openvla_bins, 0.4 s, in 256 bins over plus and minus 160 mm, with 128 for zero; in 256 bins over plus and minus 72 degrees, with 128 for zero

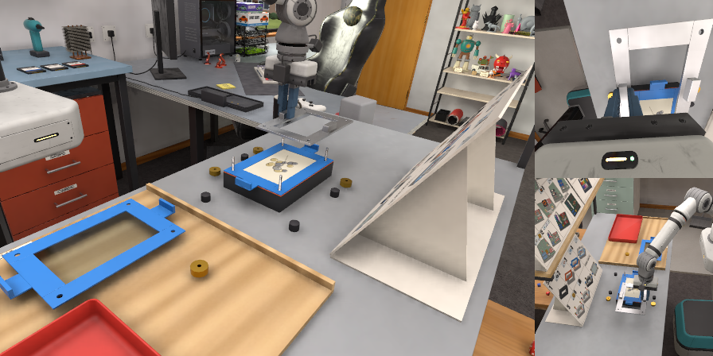R 45 -156 853, -6 88 47, 80 33 -51, 13. Base. Camera 369, 6 -88 -47

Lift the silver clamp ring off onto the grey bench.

159 102 183 128 128 128 16 128 128 128
